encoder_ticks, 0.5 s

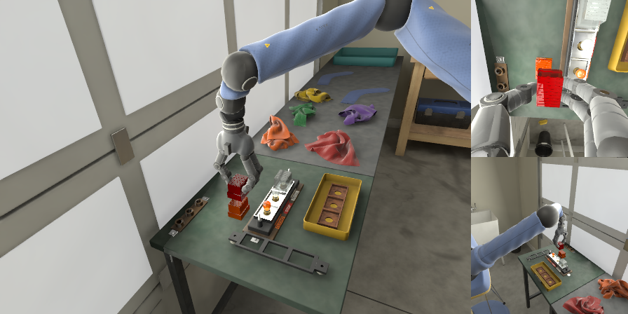R joints 126 18 -121 91 -71 33 -27, 818 -59 943, 0 0 -100, -99 -11 0, 38, tips 0 -31 176, 15 29 178, -15 29 178. Torso joints 477. Base. Camera 373 521 1465, 52 -68 -51, -82 -57 -9
3480,2255,673,3089,1244,2423,1743,38,0,-31,176,15,29,178,-15,29,178,477,0,0,2048

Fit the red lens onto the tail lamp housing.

3527,2381,662,3238,1232,2396,1751,23,0,-18,173,15,19,175,-15,17,175,477,0,0,2048
